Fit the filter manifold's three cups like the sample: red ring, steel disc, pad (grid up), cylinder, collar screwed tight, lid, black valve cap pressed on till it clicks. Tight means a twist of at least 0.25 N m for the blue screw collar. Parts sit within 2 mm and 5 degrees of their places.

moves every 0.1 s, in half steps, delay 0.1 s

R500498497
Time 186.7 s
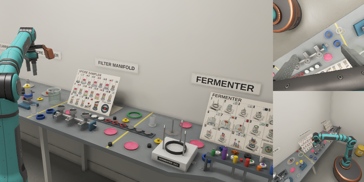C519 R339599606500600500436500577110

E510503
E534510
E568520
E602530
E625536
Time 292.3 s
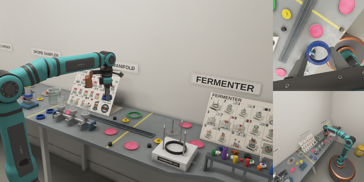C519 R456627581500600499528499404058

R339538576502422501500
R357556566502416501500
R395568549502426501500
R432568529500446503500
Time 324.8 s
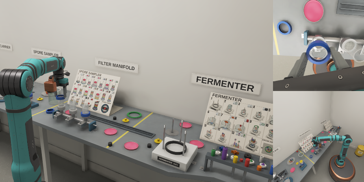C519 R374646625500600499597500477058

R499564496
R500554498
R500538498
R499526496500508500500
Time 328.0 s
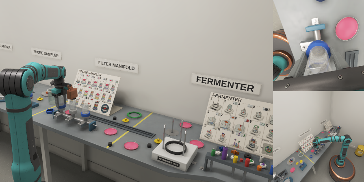C519 R374661625500600500553500585058

R499502499500628500500
R498502499500586500500
hold
hold
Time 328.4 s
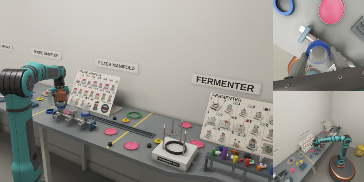C519 R374661625501600500596500529058

hold
hold
R499500498500502500512
hold
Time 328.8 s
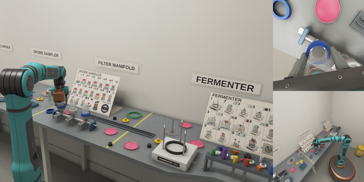C519 R374661625500600500597500523058

R499500498
hold
R499496496500494500500
R500496498500458500500
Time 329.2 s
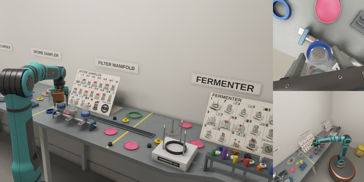C519 R374661625500600500598500522070

R500498498500414500500
R501498498500376500500
R499498497500360500500
R499496497500354500500
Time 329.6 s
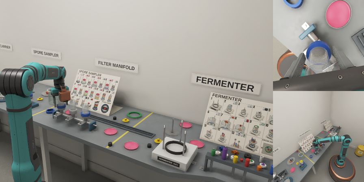C519 R374661625500600500584500554070

R500496497500352500500
R501496497500352500500
R499498498500352500500
R499498496500352500500
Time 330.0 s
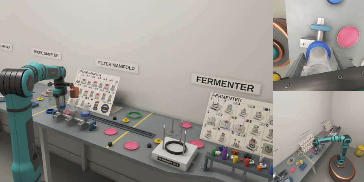C519 R374661625500600500509500600070

R500498496502352500500
R501498496502354500500
R501496498502354501500
R500496497500354500500
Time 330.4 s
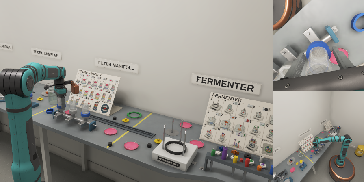C519 R374661625500600500434500575070

R499498499500352500500
R499498498500352500500
R499498498500352500500
R500496498500352500500
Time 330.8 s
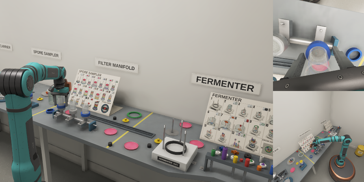C519 R374661625500600500400500503070

R500496496500352500500
R501496496500352500500
R500498496500352500500
R500498497500354500500
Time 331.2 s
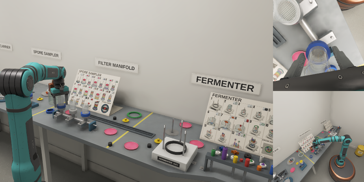C519 R374661625500600500423500437070

R499498498498354501500
R499498498498354501500
R499498498498352501500
R500498498500352500500
